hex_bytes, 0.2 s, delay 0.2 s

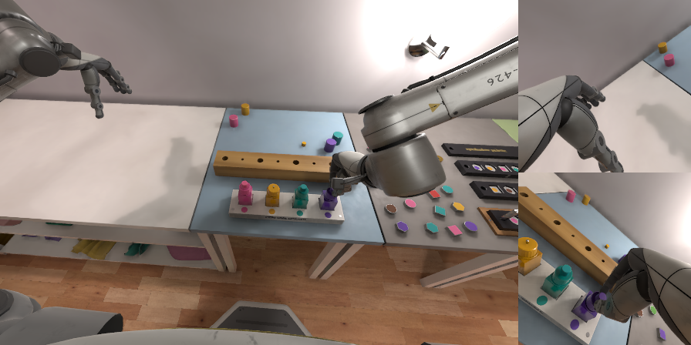R 195 429 305, 0 100 0, -3 0 100, 3, tips 16 38 134, 17 65 135, 7 48 68, -11 47 60. L -397 304 508, 0 100 0, -7 0 -100, 104, tips 9 10 133, 25 -112 135, 6 -113 135, -11 -113 131. Base. Camera 538, 0 77 64, 100 0 0

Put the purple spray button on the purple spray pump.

800800800800800800F2D8008008007FF813802800800800800800800800800800800800800000800800800800800800800800800800800800800800800
